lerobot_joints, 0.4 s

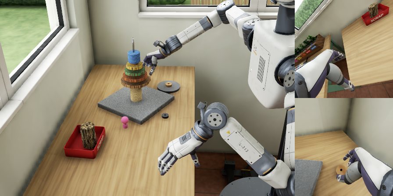R joints 75 90 -104 95 38 -31 111, 514 -590 59, 41 24 -88, 51 -86 0, 36, tips 15 12 124, 15 82 125, 6 44 75, -10 41 66, -21 39 60. L joints 19 46 -3 126 42 -96 27, 492 320 162, 0 0 -100, -100 0 0, 96, tips 15 12 123, 21 -106 124, 4 -106 125, -13 -107 122, -28 -104 102. Torso joints 606. Base. Camera 658 1204 958, -7 -86 -51, -99 10 -3
{"right_j1.pos": 75.4, "right_j2.pos": 89.9, "right_j3.pos": -103.7, "right_j4.pos": 95.3, "right_j5.pos": 38.0, "right_j6.pos": -31.0, "right_j7.pos": 111.0, "right_grip.pos": 37, "right_thumb_x.pos": 15.0, "right_thumb_y.pos": 11.8, "right_thumb_z.pos": 124.3, "right_index_x.pos": 15.4, "right_index_y.pos": 82.0, "right_index_z.pos": 125.3, "right_middle_x.pos": 6.3, "right_middle_y.pos": 43.5, "right_middle_z.pos": 74.5, "right_ring_x.pos": -9.8, "right_ring_y.pos": 40.6, "right_ring_z.pos": 66.2, "right_little_x.pos": -21.5, "right_little_y.pos": 39.0, "right_little_z.pos": 59.9, "left_j1.pos": 18.7, "left_j2.pos": 45.7, "left_j3.pos": -3.1, "left_j4.pos": 125.7, "left_j5.pos": 41.6, "left_j6.pos": -95.8, "left_j7.pos": 26.7, "left_grip.pos": 100, "left_thumb_x.pos": 15.0, "left_thumb_y.pos": 12.0, "left_thumb_z.pos": 123.1, "left_index_x.pos": 21.1, "left_index_y.pos": -105.7, "left_index_z.pos": 124.2, "left_middle_x.pos": 4.0, "left_middle_y.pos": -106.2, "left_middle_z.pos": 125.3, "left_ring_x.pos": -12.6, "left_ring_y.pos": -106.9, "left_ring_z.pos": 121.5, "left_little_x.pos": -28.2, "left_little_y.pos": -104.4, "left_little_z.pos": 102.2, "t1.pos": 605.8, "forward.pos": 0.0, "left.pos": 0.0, "turn_left.pos": 0.0}

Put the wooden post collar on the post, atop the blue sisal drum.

{"right_j1.pos": 72.4, "right_j2.pos": 87.4, "right_j3.pos": -105.2, "right_j4.pos": 92.7, "right_j5.pos": 32.1, "right_j6.pos": -28.3, "right_j7.pos": 118.1, "right_grip.pos": 37, "right_thumb_x.pos": 15.0, "right_thumb_y.pos": 11.7, "right_thumb_z.pos": 124.3, "right_index_x.pos": 15.5, "right_index_y.pos": 82.1, "right_index_z.pos": 125.3, "right_middle_x.pos": 6.3, "right_middle_y.pos": 43.5, "right_middle_z.pos": 74.2, "right_ring_x.pos": -9.9, "right_ring_y.pos": 40.8, "right_ring_z.pos": 66.3, "right_little_x.pos": -21.2, "right_little_y.pos": 39.4, "right_little_z.pos": 59.7, "left_j1.pos": 18.7, "left_j2.pos": 45.7, "left_j3.pos": -3.2, "left_j4.pos": 125.6, "left_j5.pos": 41.6, "left_j6.pos": -95.8, "left_j7.pos": 26.7, "left_grip.pos": 100, "left_thumb_x.pos": 15.0, "left_thumb_y.pos": 12.0, "left_thumb_z.pos": 123.1, "left_index_x.pos": 21.1, "left_index_y.pos": -105.7, "left_index_z.pos": 124.2, "left_middle_x.pos": 4.0, "left_middle_y.pos": -106.2, "left_middle_z.pos": 125.3, "left_ring_x.pos": -12.6, "left_ring_y.pos": -106.9, "left_ring_z.pos": 121.5, "left_little_x.pos": -28.2, "left_little_y.pos": -104.4, "left_little_z.pos": 102.2, "t1.pos": 605.8, "forward.pos": 0.0, "left.pos": -0.1, "turn_left.pos": 0.0}
